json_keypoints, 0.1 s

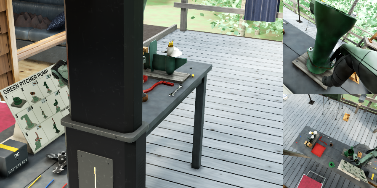R 399 374 874, 23 6 -97, 20 -98 -1, 46, tips 19 12 147, 20 100 149, 8 52 89, -13 48 80. Base. Camera -1212 -683 1761, 82 42 -38, 46 -89 1
{"arm": {"points": [371.3, 367.3, 990.4, 392.8, 406.1, 874.2, 406.0, 341.9, 873.7], "thumb": [18.8, 11.7, 147.5], "index": [19.6, 100.4, 148.7], "middle": [7.7, 52.3, 89.4], "ring": [-13.3, 48.2, 79.9]}, "base": [0.0, 0.0, 0.000]}

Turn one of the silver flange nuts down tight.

{"arm": {"points": [372.2, 380.7, 990.2, 394.1, 419.2, 874.0, 407.3, 355.0, 873.7], "thumb": [19.1, 11.7, 147.5], "index": [19.7, 100.6, 148.7], "middle": [7.5, 52.5, 89.0], "ring": [-13.3, 48.2, 80.0]}}
